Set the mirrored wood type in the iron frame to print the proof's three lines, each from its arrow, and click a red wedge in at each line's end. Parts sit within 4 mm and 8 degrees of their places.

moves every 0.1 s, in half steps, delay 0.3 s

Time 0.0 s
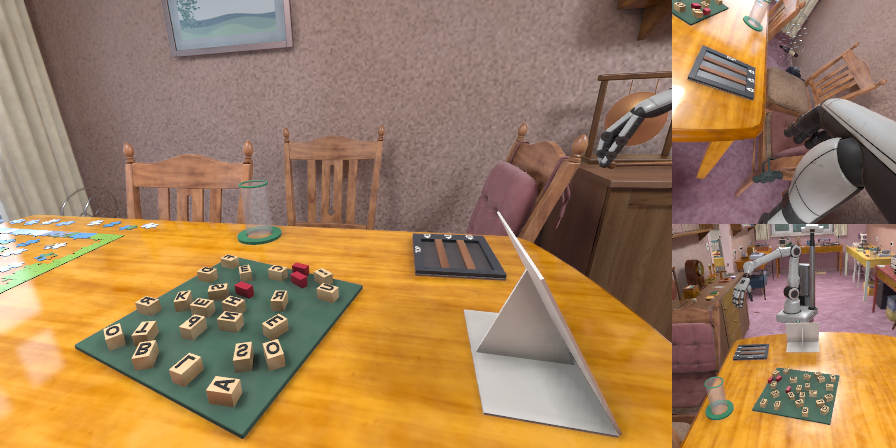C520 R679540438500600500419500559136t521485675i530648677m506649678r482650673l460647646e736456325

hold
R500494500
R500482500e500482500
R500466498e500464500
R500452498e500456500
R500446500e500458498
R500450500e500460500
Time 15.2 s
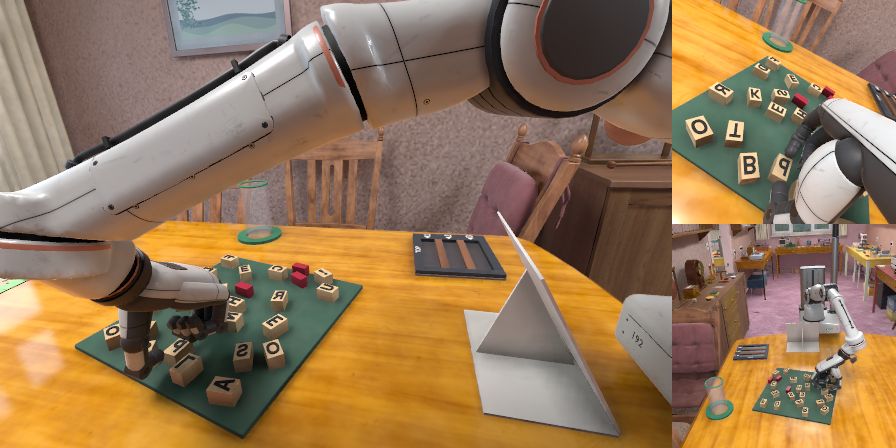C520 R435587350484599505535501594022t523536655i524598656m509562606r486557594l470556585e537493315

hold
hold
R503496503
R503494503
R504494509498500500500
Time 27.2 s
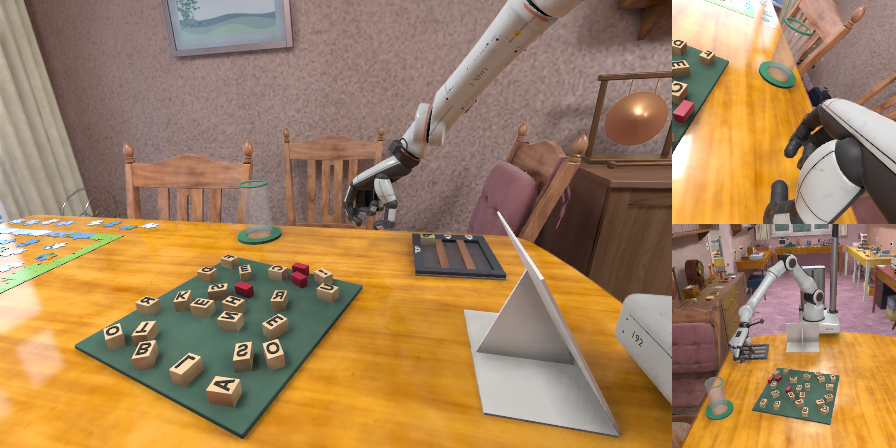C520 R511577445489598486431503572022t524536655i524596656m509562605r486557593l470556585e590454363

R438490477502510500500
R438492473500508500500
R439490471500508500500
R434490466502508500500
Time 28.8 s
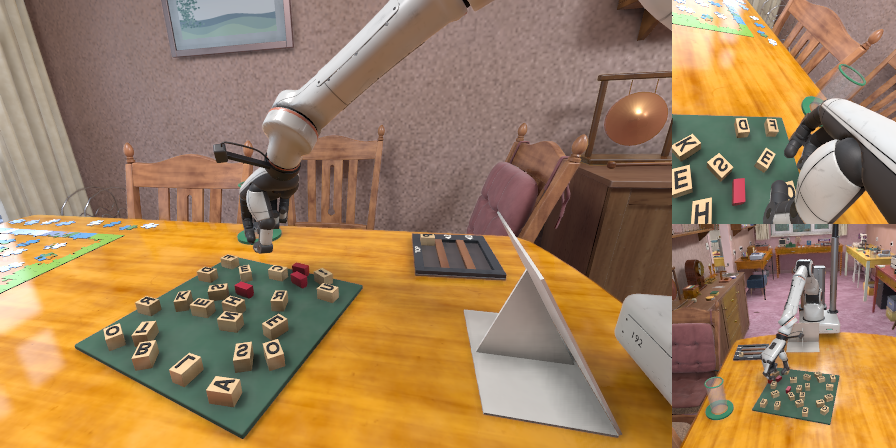C520 R451572400486599492460502592021t524536655i524596656m509562605r486557594l470556585e562461341

R479512372500550498500
R485516371499554498500
R489518378499554498500
R494526386499552498500
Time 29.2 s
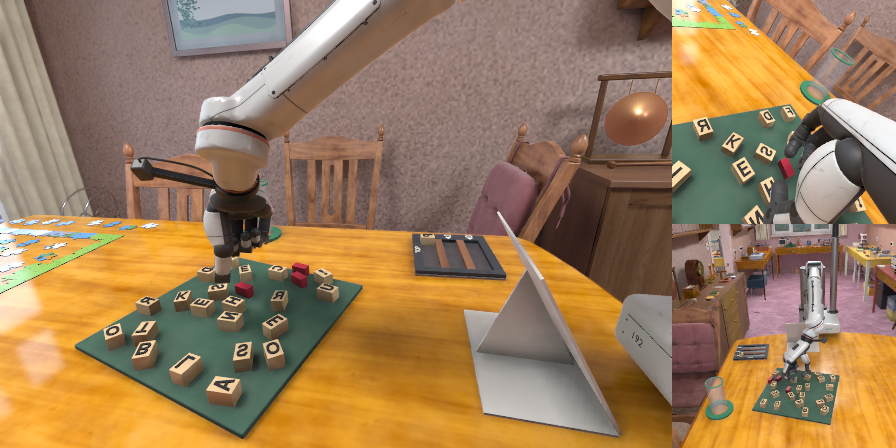C520 R445573378484599497488501599021t524536655i524596656m509562605r486557594l470556585e554465327

R497534399499546498500
R499540424499534498500
R501540451499522498500
R503532478496512499500
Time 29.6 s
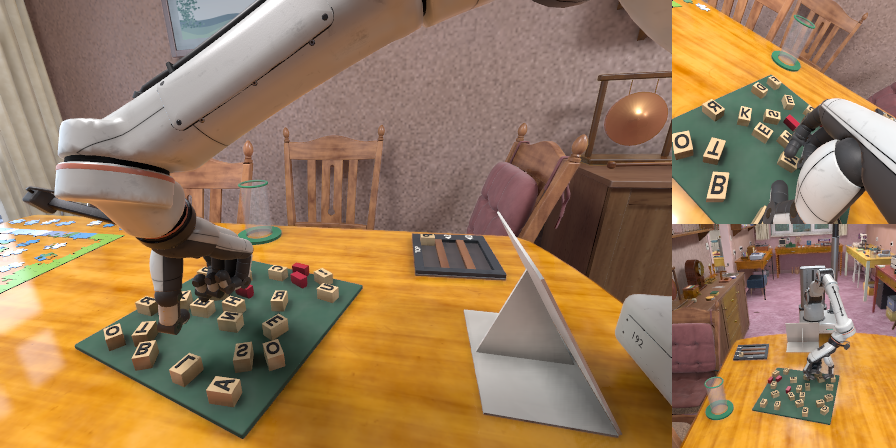C520 R442578350484599505531500595021t524536655i524596656m509562605r486557594l470556585e544479314

R504520493
R504508501
hold
hold
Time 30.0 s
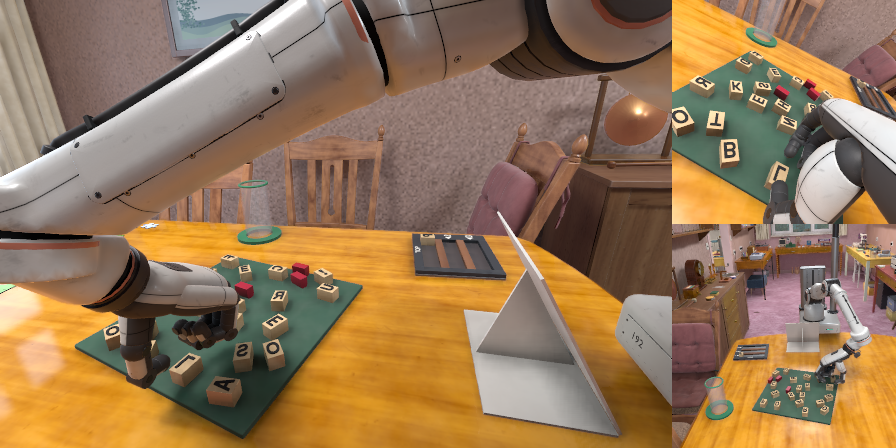C520 R442585343485599506542500591021t524536655i524596656m509562605r486557594l470556585e540487311

hold
hold
hold
R503498505
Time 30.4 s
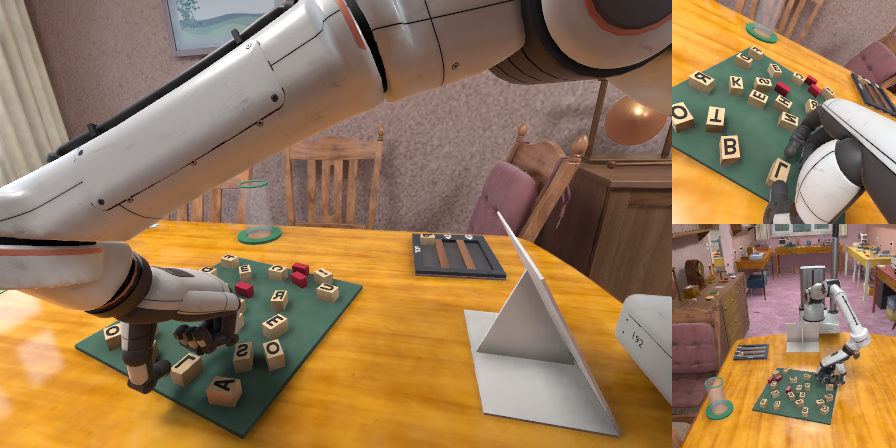C520 R442586343485599505541501591021t524536655i524596656m509562605r486557594l470556585e540487311

hold
hold
hold
R504502501502500500500
R506508501502498500500
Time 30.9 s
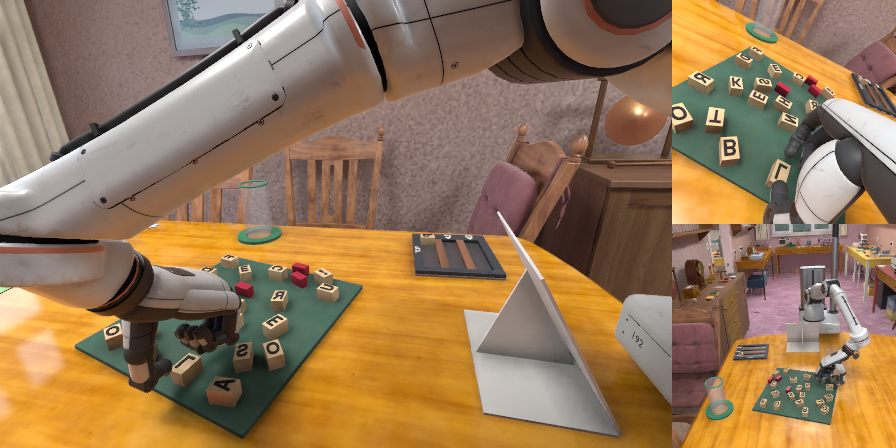C520 R442586343485599505541501591021t524536655i524596656m509562605r486557594l470556585e540487312

R504510501
R501508502
hold
R504500501
hold
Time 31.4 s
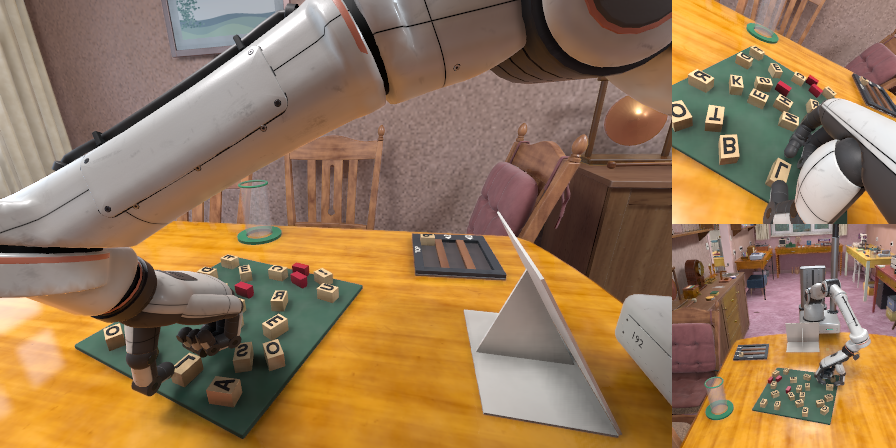C520 R443588343485599506540500591021t524536655i524596656m509562605r486557594l470556585e540487311

hold
Rt501503500i500498500
R501498502501502502500t501505500i500495500
hold
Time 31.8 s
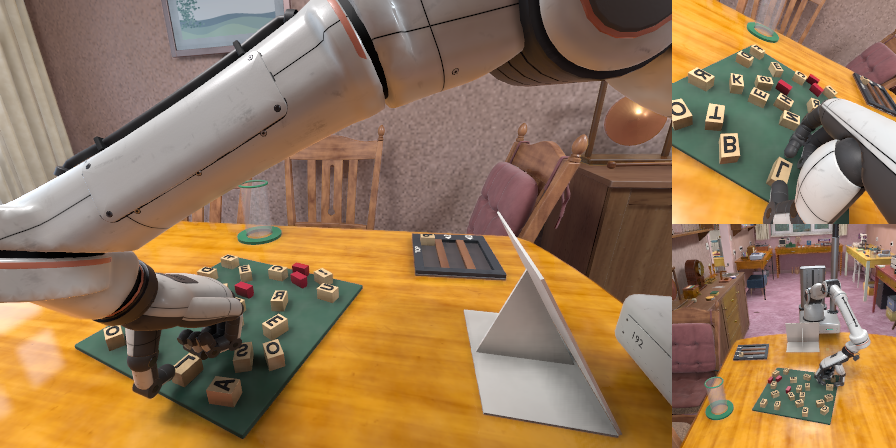C520 R443588343485599506540500591021t524536655i524596656m509562605r486557594l470556585e540487311

R502498500500500500500t500503500i500495500
Ri501495500
R502496500t499500499i500497499
R504486501t500506496i501492496m500500497r500500497l500500497
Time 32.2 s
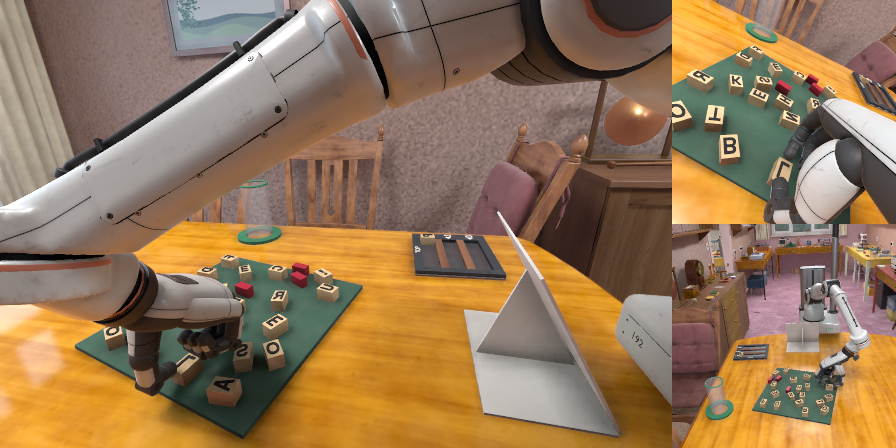C520 R443588343485599507541500591015t525541655i524592657m509562605r486557594l470556585e540487311

R503472503t501513494i502488493m500500495r500500496l501500496
R505454505t502515494i503487493r500500496l501501496
R512444511500502500500t502517494i503485494m500500495r500500496l501501496
R529444525500508500500m500500496r500500496l501501496
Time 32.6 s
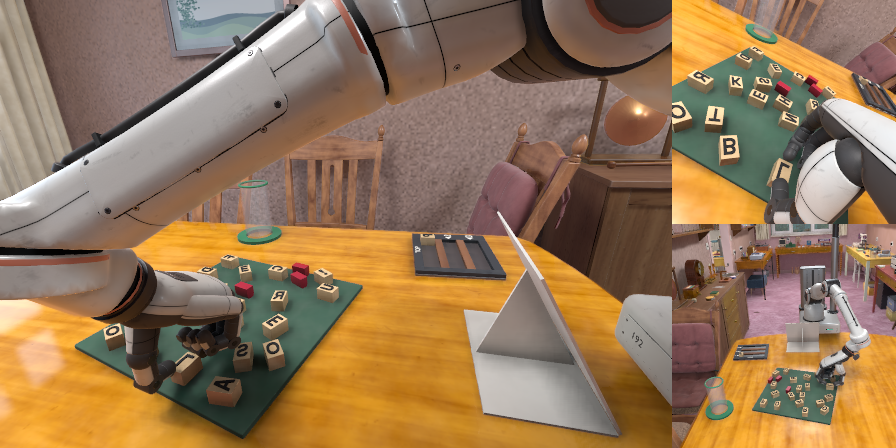C520 R443584344485599507541500591016t524539654i525591656m509562601r486557590l470556582e540486311

R551456545498516500500m500500496r500501496
R572472568498524501500i502484493m500500496r500501496l500501497
R590484583500530502500m500500496r500501496l500501497
R598492589500532502500m500500496r499501496l500501497
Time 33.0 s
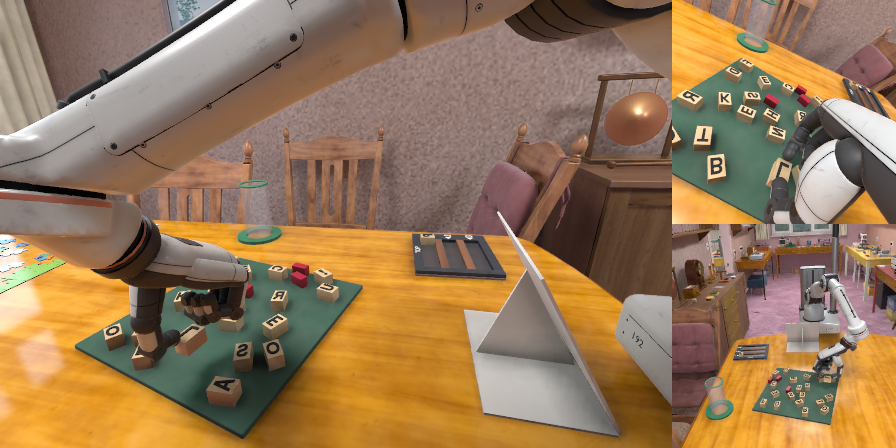C520 R448575349485599507546501589015t525540655i525591657m509562596r486557586l470557577e545477314

R602496592498534500500m500501496l500501497
R602498592498534500500r499502498
R600500591500534500500
R600498591500534500500i503485493m500501499r500502499l500501499
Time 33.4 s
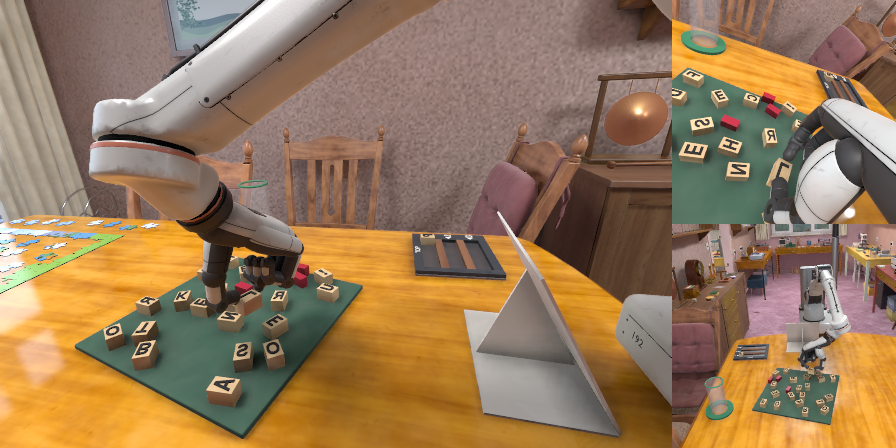C520 R468573367484598509565503576015t525540655i524591657m509562591r486558581l469558574e553465323

R604500592500534500500
R602500592500534500500
R602500592502534500500
R601498593502534500500
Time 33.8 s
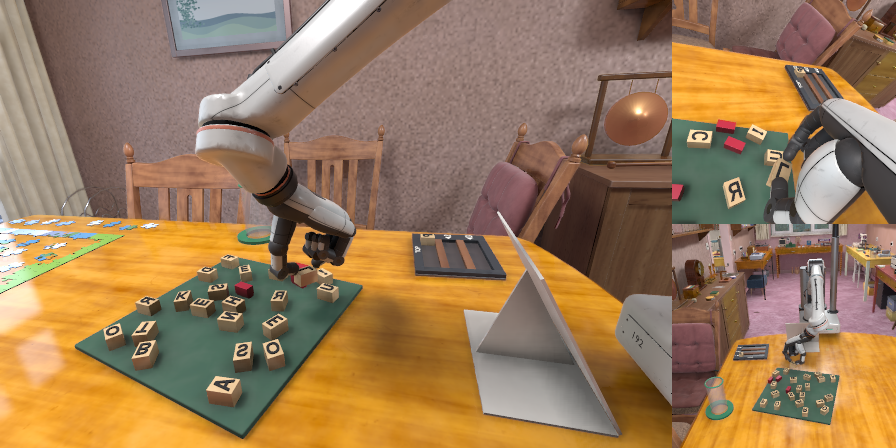C520 R490573387485598512582505557016t525540655i525591657m509564589r486560580l469560572e562458332

R600500591500534500500
R600498591500534500500
R602500592502534500500
R602500592502532500500
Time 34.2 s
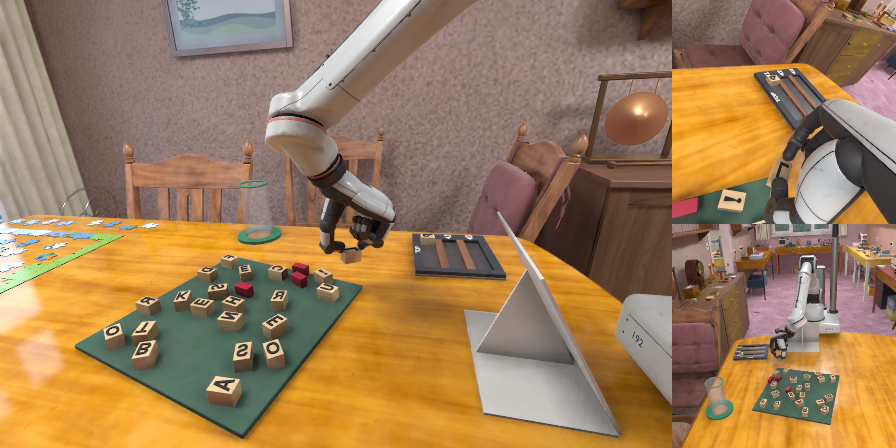C520 R511573407487598515593507535016t525540655i525591657m509564589r486561580l469560572e569455341

R600500589502532500500
R598500589502534500500
R598502589504534501500
R593506583504530501500
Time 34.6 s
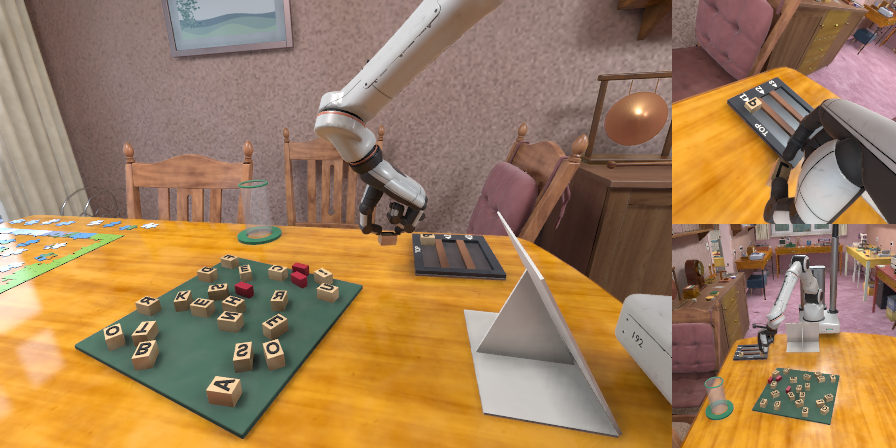C520 R533573427489598518599509512016t525540655i525591657m509564589r486561580l469560572e576455352

R582514572502526500500
R561524555502520499500
R541530536502514499500
R521526517
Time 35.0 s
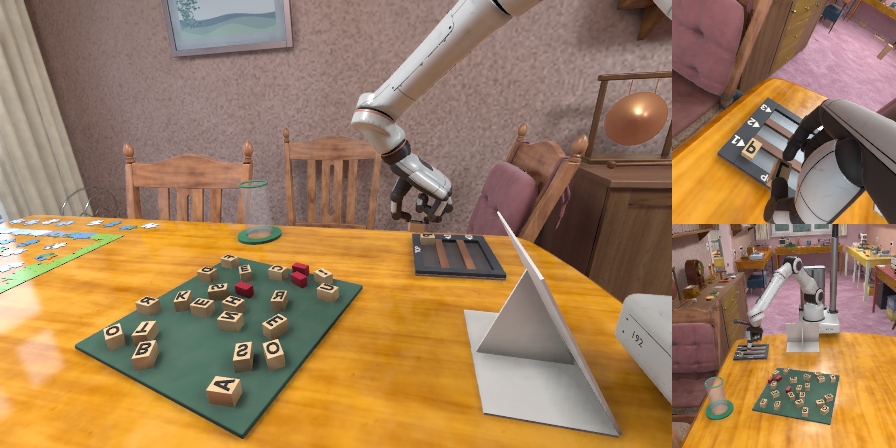C520 R554575447493598521599510487016t525540655i525591657m509564589r486561580l469560572e581458363

R507518504502502500500
R500508498
hold
hold
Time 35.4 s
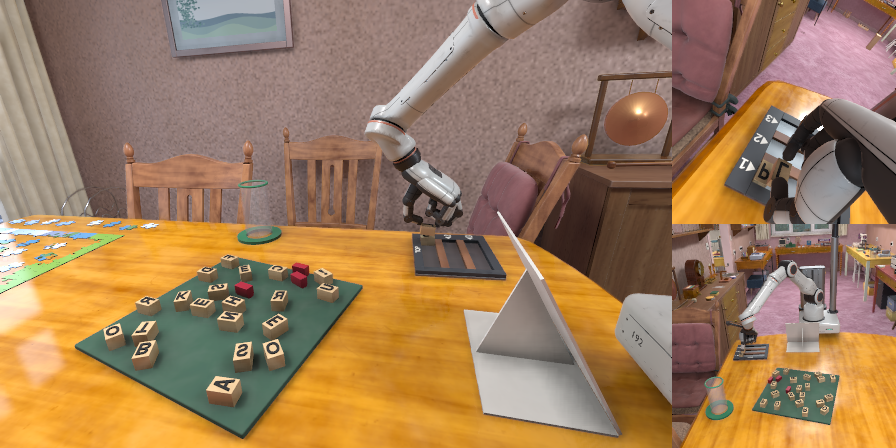C520 R558580451494597522598510482016t525540655i525591657m509564589r486561580l469560572e582462368

hold
hold
hold
R499498494
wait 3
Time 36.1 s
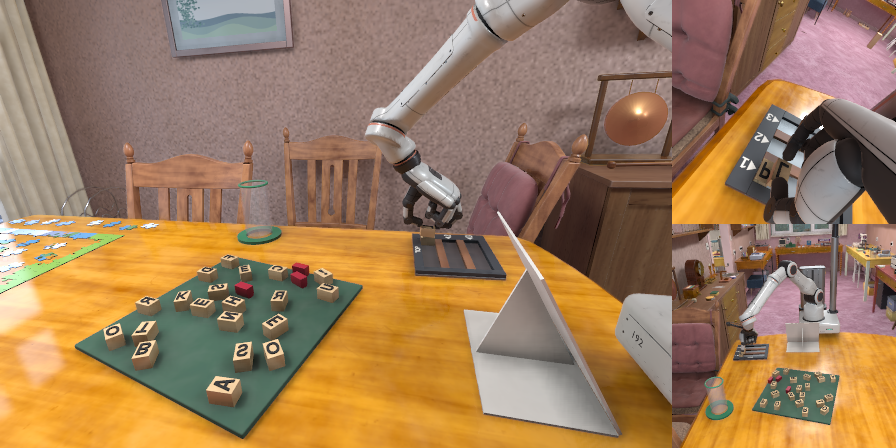C520 R558581451494597522598510483016t525540655i525591657m509564589r486561580l469560572e582462368

R504502491500502500500
R506510485498502500500
R505518487
R503522495
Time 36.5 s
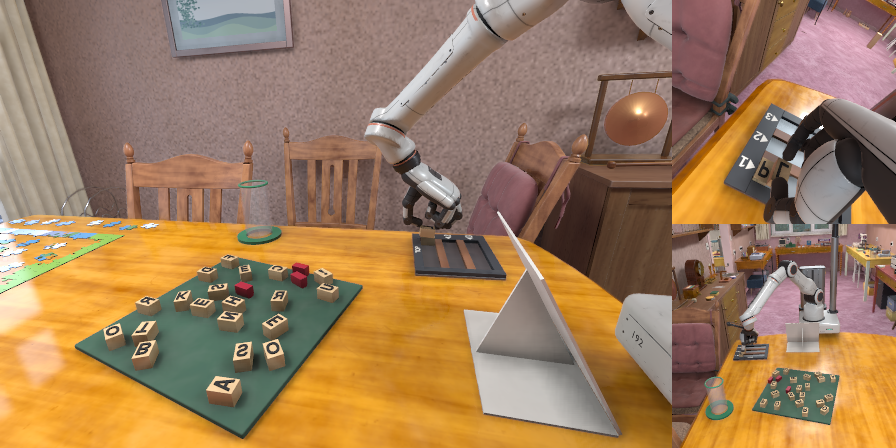C520 R558582450494597522598510482016t525540655i525591657m509564589r486561580l469560572e582462367

R503514497
hold
hold
R500498498
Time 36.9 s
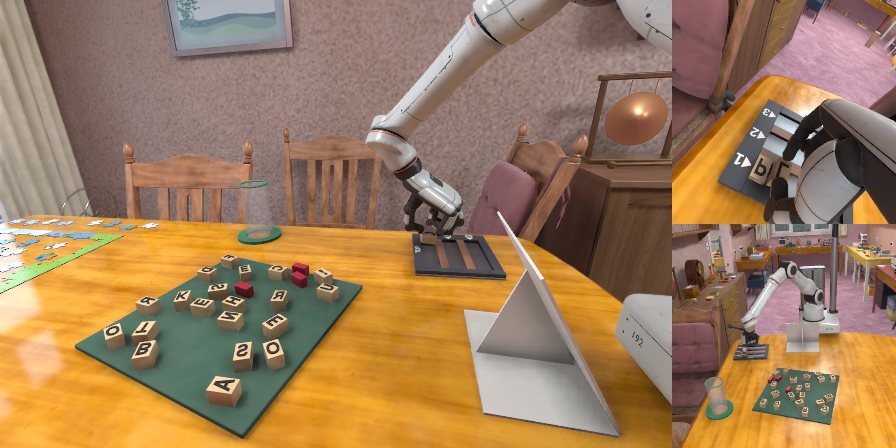C520 R559586449494598521598510482016t525540655i525591657m509564589r486561580l469560572e581463368

R500504500
R502508500
R504506501
R504502499
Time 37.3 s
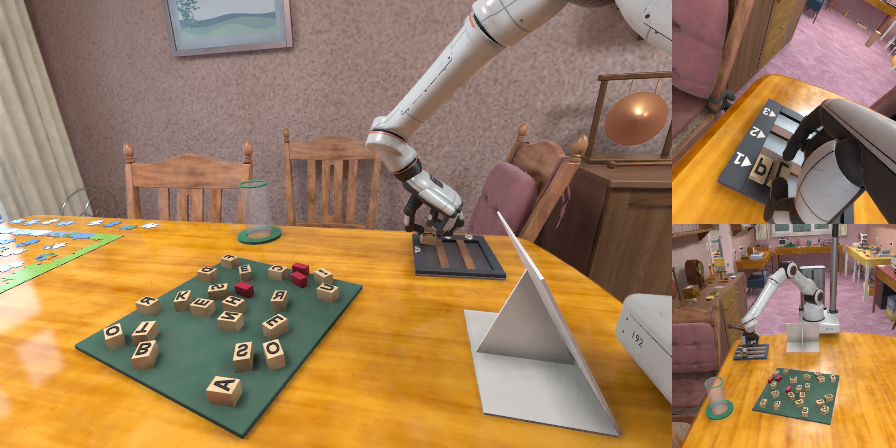C520 R558586449494598521598510482016t525540655i525591657m509564589r486561580l469560572e581464368

R502502499499500498500
R500504498498500491500t501515494i502484492r500501499
R498508500498500489500
R498510501500500490500
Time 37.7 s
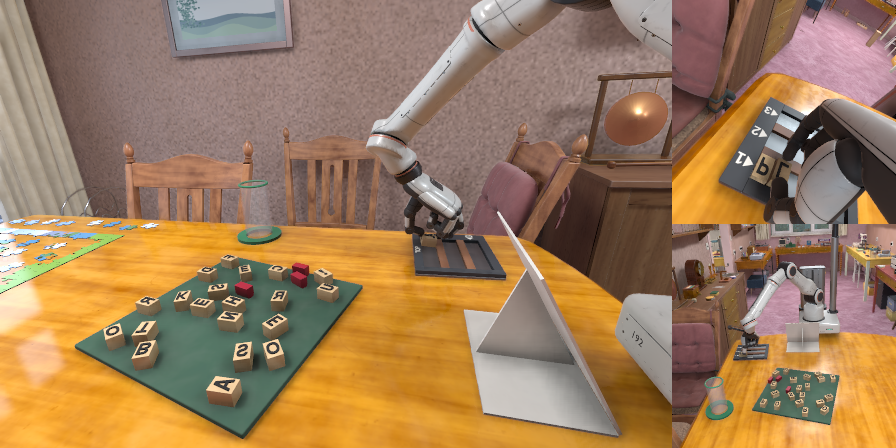C520 R559587449495598521598509482016t525540655i525591657m509564589r486561580l469560572e580465369

R498506501499500494500
hold
hold
Ri503485493
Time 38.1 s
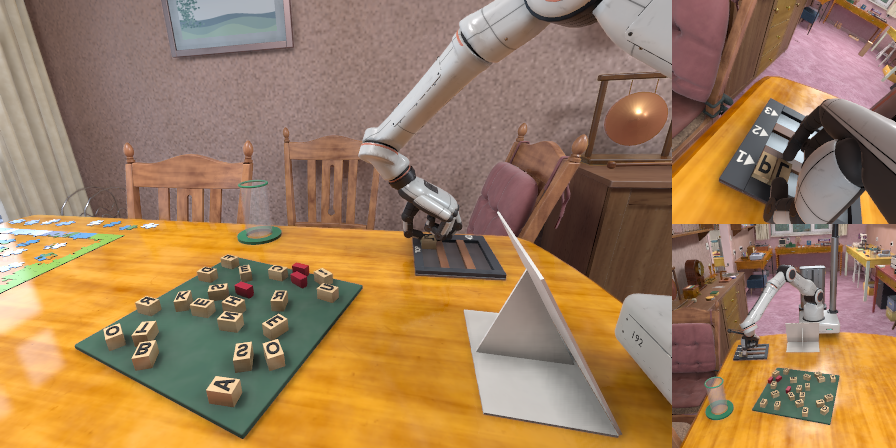C520 R558589449502598519598502482016t525540655i524590657m509564589r486561579l469560572e577469371

Rt500508498i501493497
Rt500499500i500500501
R502498499i500501500
Rt500498500i500502500
Rt500497500i500503500
R500496498t499496500i499505500m500499506r500498505l501498504
R500486498t499498500m500499508l500498504
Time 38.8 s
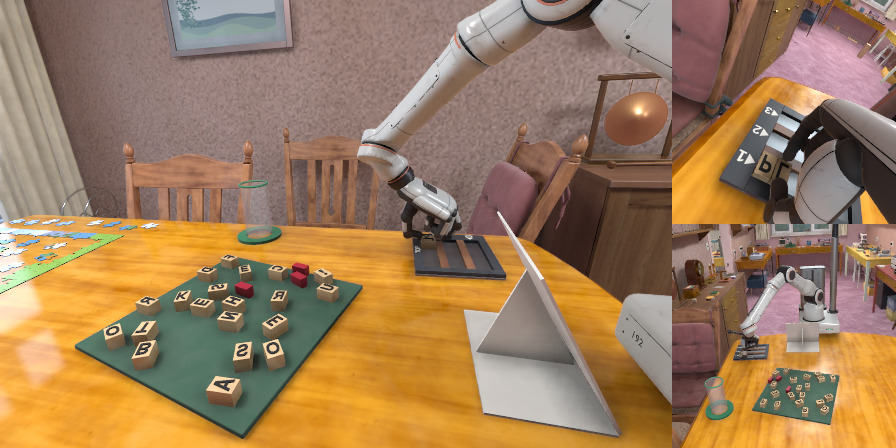C520 R559589449502598519598502482018t525539655i525591657m509564589r486561579l469560572e577469371

R499474498m500500508r500497509l501497508
R488462489500494498500t500501499m500500508r500499506l500499504
R472454477500488498500m500499507r500500505
R448460459500478500500m500499506r500500503l501500502
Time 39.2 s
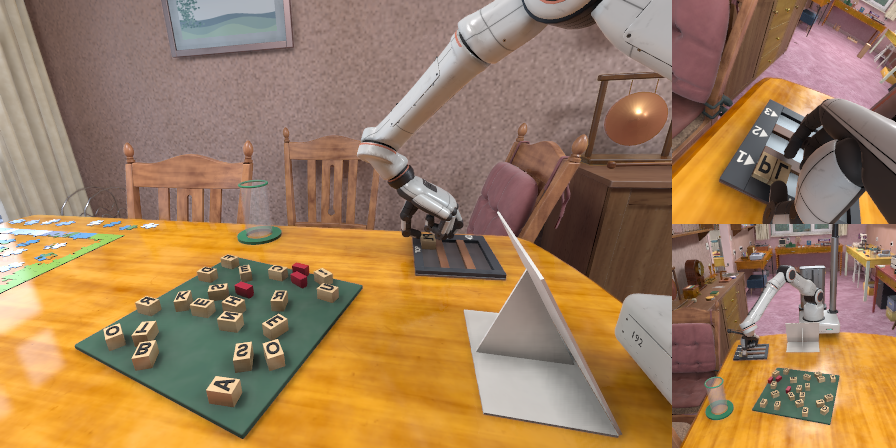C520 R558586449502598519598502482023t524536655i524596657m509563598r486558587l469557579e577468370

R429472444500470500500r500500503l501500502
R409484432500462500500r500500503l501500502
R401492423500458500500r500499502l500500502
R397496423500456500500r500499502l500500502
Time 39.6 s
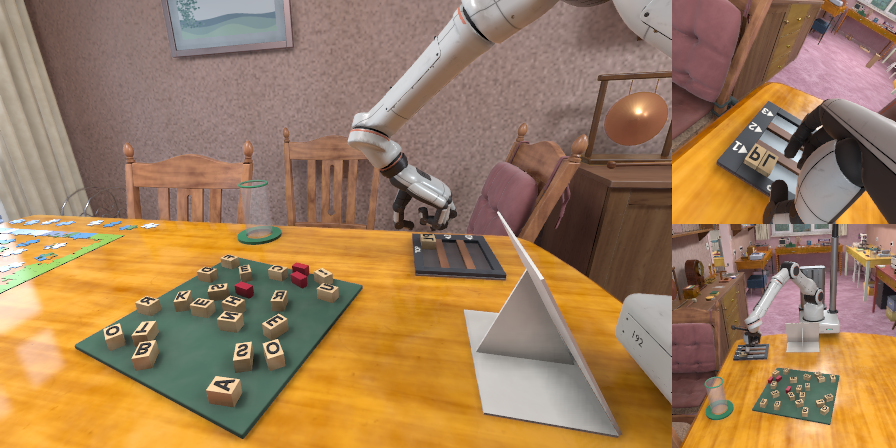C520 R548579442499598520600501497021t524536654i524596657m509562605r486558591l469557581e576462362

R397498423498456500500l500499502
R398496425498456501500
R400496425500456502500l501499501
R398496425500456502500
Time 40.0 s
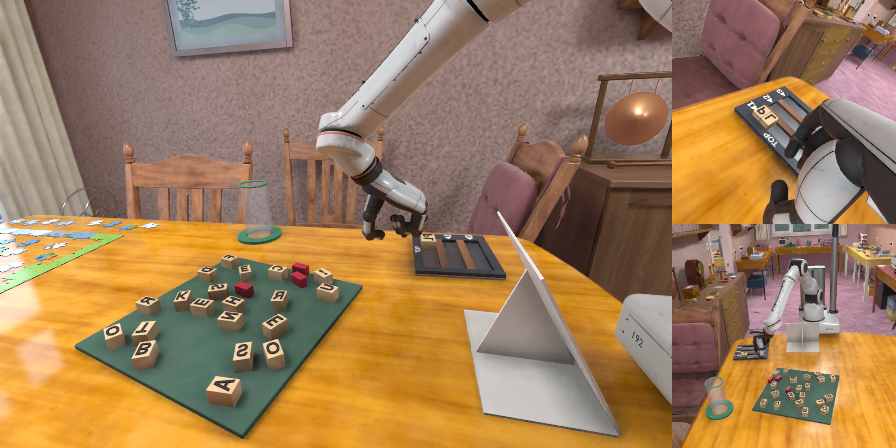C520 R525578425494598518596500530021t524536654i524596657m509562605r486557594l469556583e569459350

R397496423498456501500
R398498425498456501500
R398498425498456501500
R396498424500456502500
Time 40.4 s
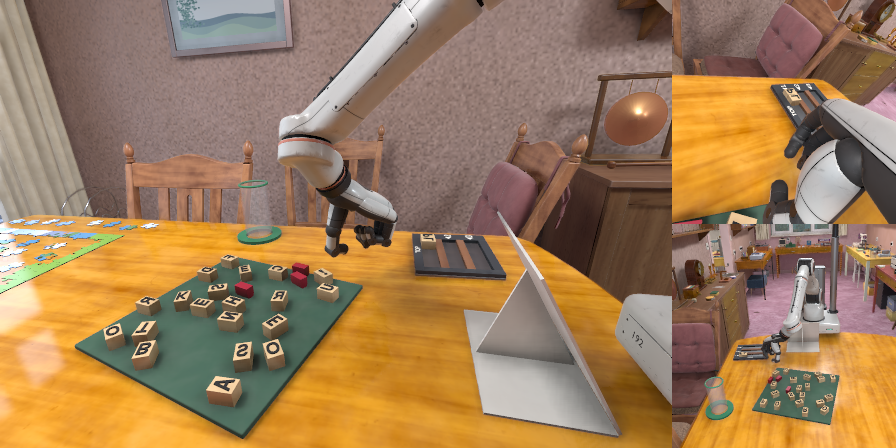C520 R500578406488598514578500562021t524536654i524596657m509562605r486557594l470555584e564459340

R397496429500456502500
R398498427498456501500
R398498427497456503500
R396498428499456504500
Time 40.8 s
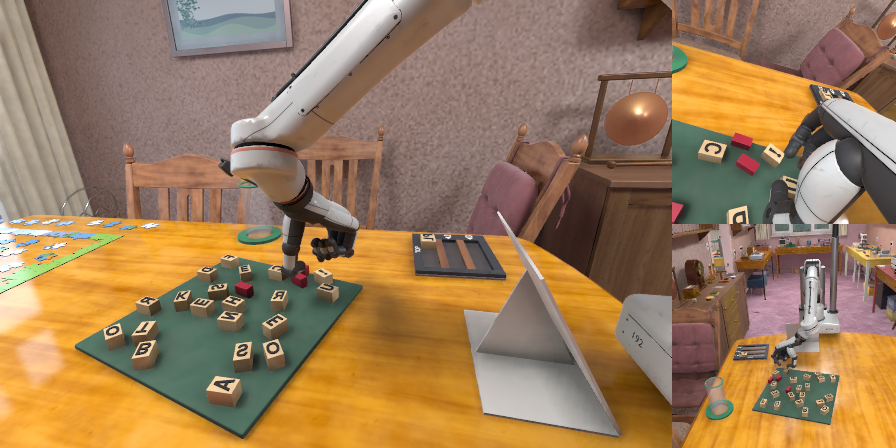C520 R477577390485598510554500584021t524536654i524596657m509562605r486557594l470555584e559461332

R396498428500454502500
R397498429500456502500
R397498429499456504500
R396500428497456503500
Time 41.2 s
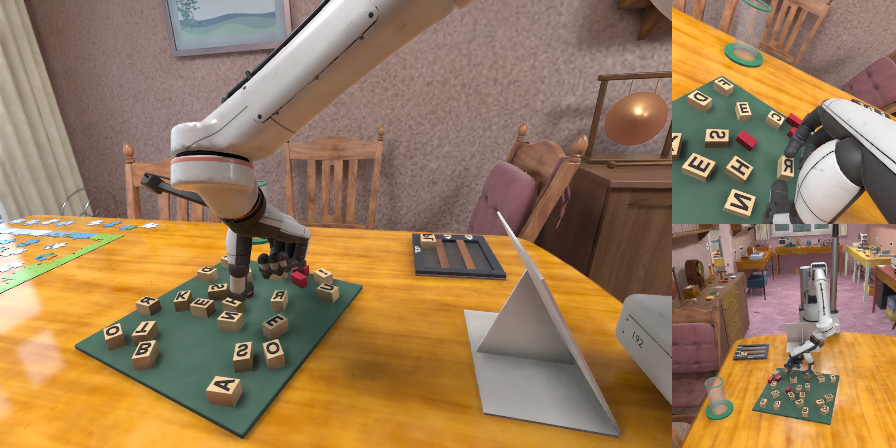C520 R454578373484599504523500597021t524536654i524596657m509562605r486557594l470555584e553466325

R400504434497458503500
R415514443499464504500
R432526455499472504500
R457536474499480504500
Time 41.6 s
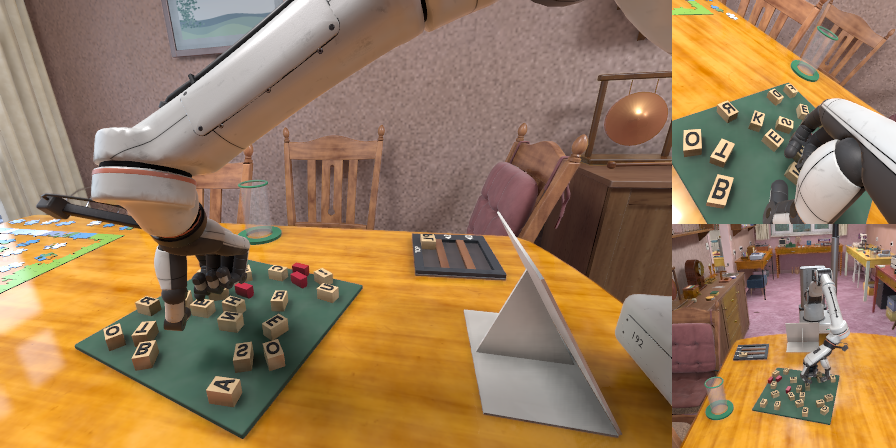C520 R432579357484599498492501600021t524536654i524596657m509562605r486557594l470555584e546474320

R478540489499490504500
R494530499499496504500
R500518502
R503508505
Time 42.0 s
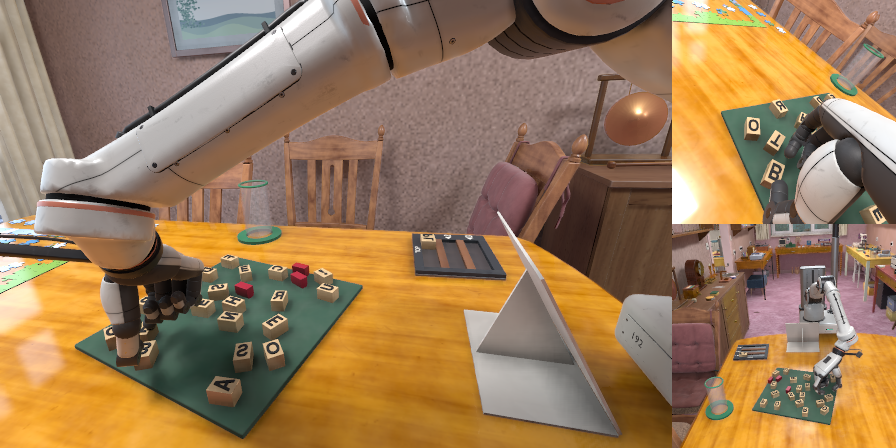C520 R424586351484599496480500598021t524536654i524596657m509562605r486557594l470555584e541483318

hold
R501498502
hold
hold
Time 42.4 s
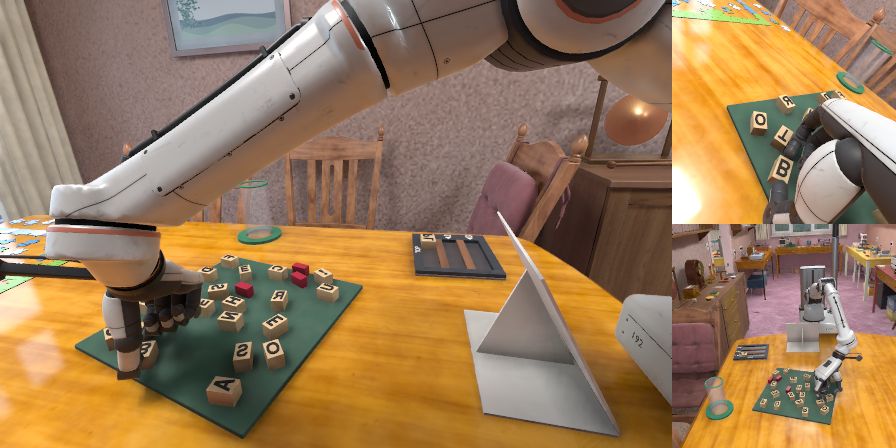C520 R423588351483598496479500598021t524536654i524596657m509562605r486557594l470555584e541484318

R501498502
R501498504
hold
hold
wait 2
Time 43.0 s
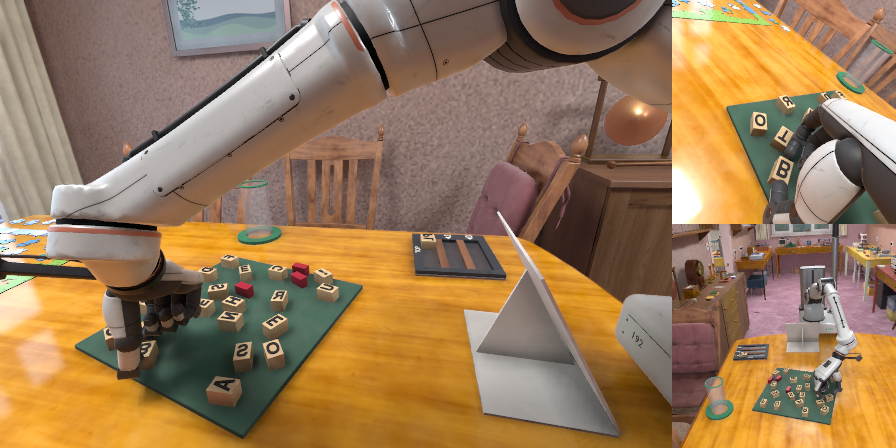C520 R423589351483598496479500598021t524536654i524596657m509562605r486557594l470555584e541484319

hold
R503496503
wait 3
Rt500503500i501496499
Rt500505500i501494499
hold
R502498500500500498500i500495500
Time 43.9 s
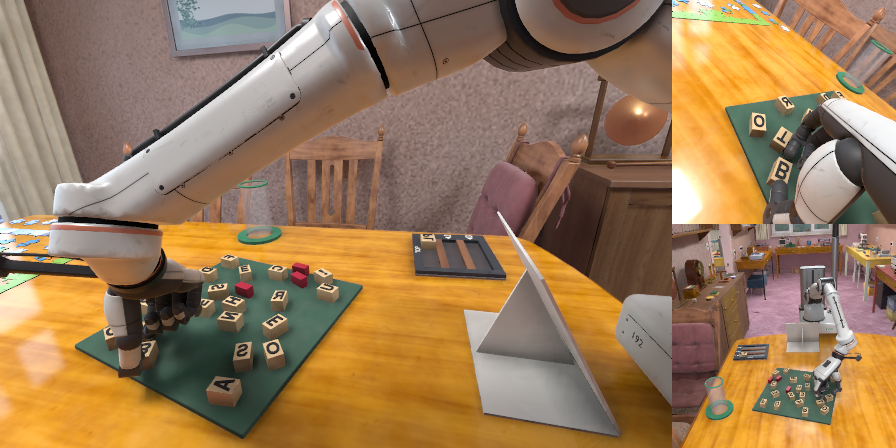C520 R423588352483598496479500598021t524537654i524596657m509562605r486557594l470555584e541484319

Rt500500499i500498499
R502498500500500500500t500506498i501493497m500500497r500500496l500501498
R504488501t501512495i502488494m500500495l501500496
R503472503t501514495i502486494r500500496l501501496
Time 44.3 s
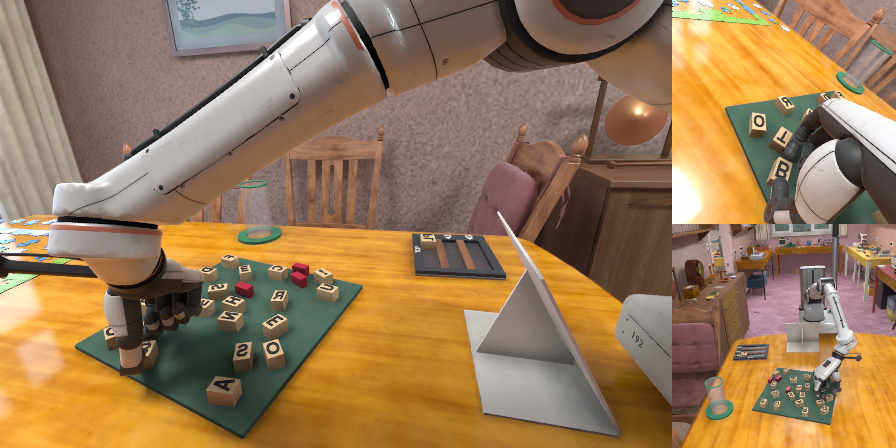C520 R423588352484599496479500598015t524540655i524591657m509562605r486557594l470555584e541485319

R507452504500502500500t502517494i503485494m500500495r500500496l501501496
R514442509500506500500m500500496r500500496l501501496
R536442521500512500500m500500496r500500496l500501497
R564456535498520500500i502484493m500500496r499501496l500501497
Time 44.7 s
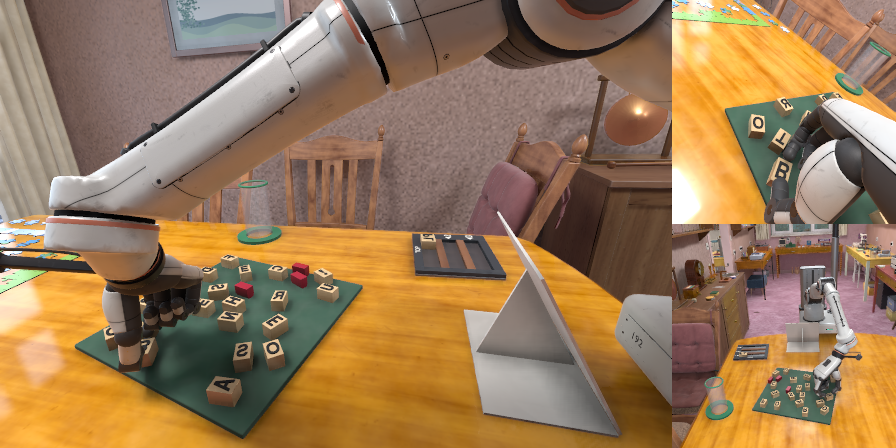C520 R423585352483599496479500598015t524539655i525591656m509562600r486557590l470556580e542482319

R590472554498530500500m500500496r499501496l500501497
R608484566498536500500m500500496r500501496l500501497
R619494569498540500500m500501496r500501497l500501497
R623498572498542500500
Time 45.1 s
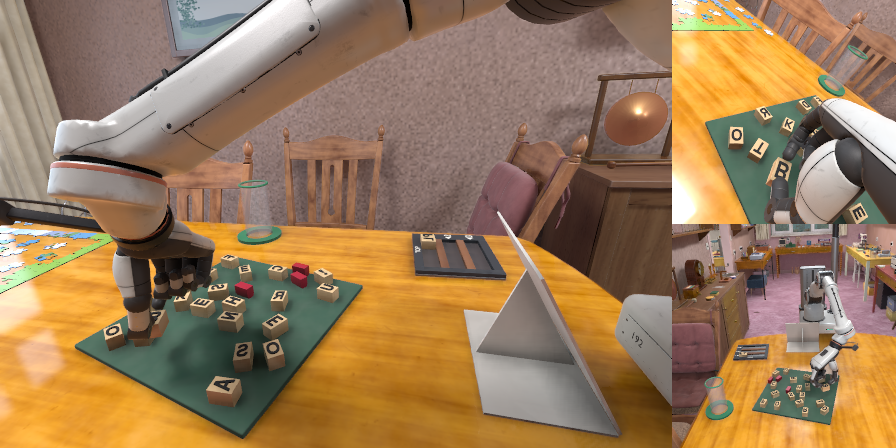C520 R436574359482598498494501600015t524540655i524591657m509562594r486558584l470558575e549470320

R623500572498542500500m500502498r499502498l500501499
R623500572499542498500
R621498569499540498500
R623500572499542498500r500502499
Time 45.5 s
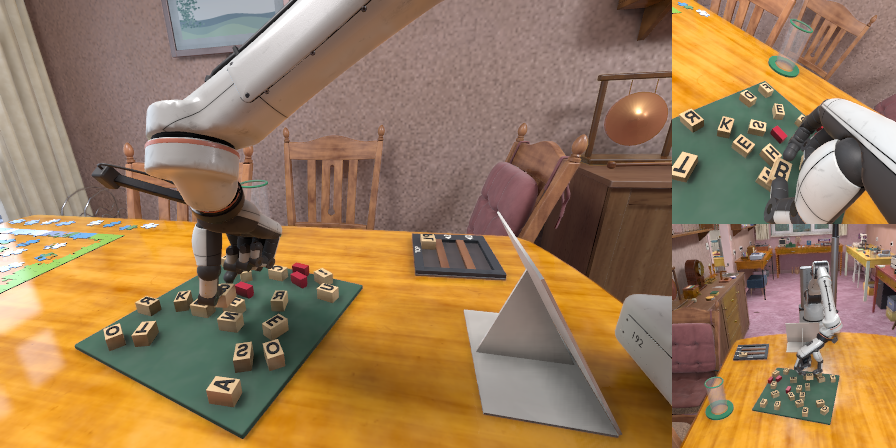C520 R461573375480598502524503597016t525540655i524591657m509563590r486559580l469559573e559459325

R621500571498542500500
R623500572498542500500
R625500572499542498500
R621500569500542498500
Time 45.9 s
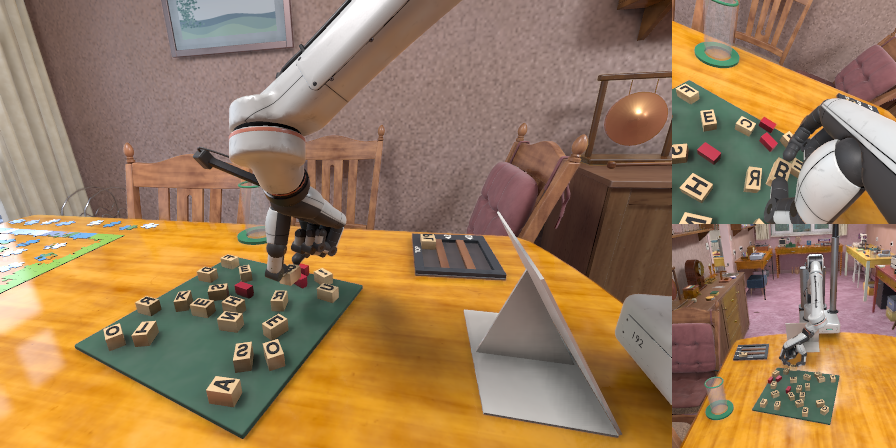C520 R483573388481598505548505588016t525540655i524591657m509564589r486561579l469560572e568452331

R621500569500542498500
R621498569500542500500
R621500571500542500500
R621500571500542500500
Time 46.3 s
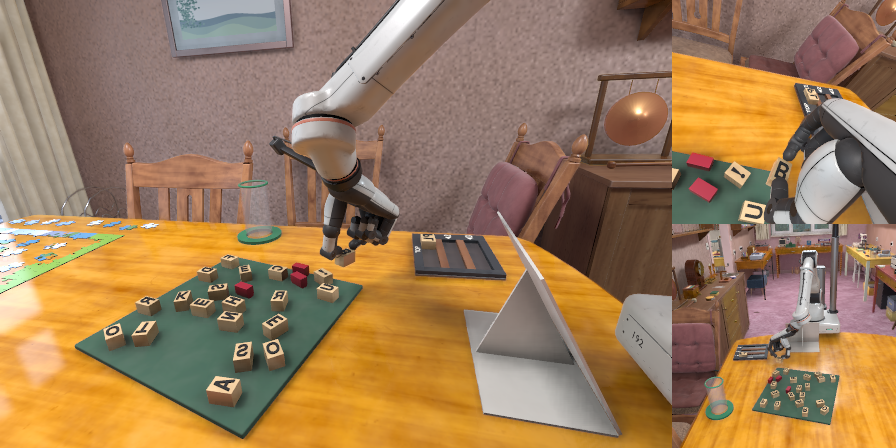C520 R509573404482598510572506569016t525540655i524591657m509564589r486561579l469560572e577448337

R621500569500542500500
R623498570500544498500
R621498569502542499500
R621500571502542500500
